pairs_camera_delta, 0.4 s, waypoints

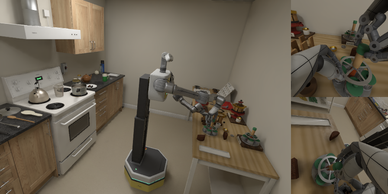R 724 248 1654, 16 87 46, -91 31 -27, 24, tips 15 29 134, 26 69 135, 7 69 134, -11 45 61. L 721 308 1740, -4 95 -32, -100 -6 -6, 0, tips 19 -43 119, 21 -55 120, 7 -49 68, -11 -47 60. Base. Camera 1772, 9 -92 -37

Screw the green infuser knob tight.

R: position x=-1 y=+3 z=+1 rotation rx=-0.7 ry=+10.6 rz=+4.2 grip=-15 thumb thumb_x=+4 thumb_y=+40 thumb_z=-18 index index_x=-3 index_y=-18 index_z=-7 middle middle_x=-1 middle_y=-16 middle_z=-7 ring ring_x=+0 ring_y=+1 ring_z=-1 | L: position x=-1 y=+8 z=+3 rotation rx=+0.7 ry=-0.3 rz=+0.4 grip=+1 thumb thumb_x=-1 thumb_y=-3 thumb_z=+1 index index_x=+0 index_y=+2 index_z=-1 middle middle_x=+0 middle_y=+1 middle_z=+1 ring ring_x=+0 ring_y=+1 ring_z=+0 | base forward=+0 left=+0 turn_left=+0.0
